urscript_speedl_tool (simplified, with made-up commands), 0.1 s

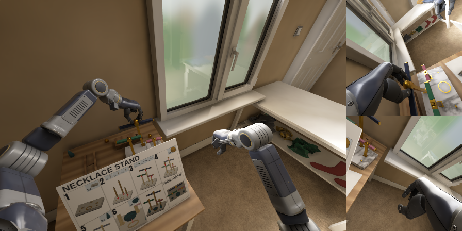R 200 505 371, 0 100 0, -23 0 97, 11, tips 15 29 124, 15 65 125, 6 43 74, -10 40 66, -22 39 60. L -195 449 510, 0 100 -1, -81 0 -58, 16, tips 15 -30 124, 25 -63 126, 6 -59 125, -10 -43 56, -22 -42 50. Base. Head 4 39. Camera 1434, 0 64 77, 100 0 0

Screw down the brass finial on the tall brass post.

right: speedl(in_tool([0.000, 0.000, 0.000, 0.00, 0.00, 0.00]), a=5)
right: rq_move(227)
right: set_thumb([0.000, 0.000, 0.000])
right: set_index([0.000, 0.000, 0.000])
right: set_middle([0.000, 0.000, 0.000])
right: set_ring([0.000, 0.000, 0.000])
right: set_little([0.000, 0.000, 0.000])
left: speedl(in_tool([0.004, -0.003, -0.004, 0.00, 0.01, 0.63]), a=5)
left: rq_move(250)
left: set_thumb([-0.008, 0.032, 0.014])
left: set_index([-0.001, -0.011, -0.003])
left: set_middle([0.001, -0.013, 0.006])
left: set_ring([0.000, 0.000, 0.000])
left: set_little([0.000, 0.000, 0.000])
set_base([0.000, 0.000, 0.00])
set_head([0.00, 0.00])
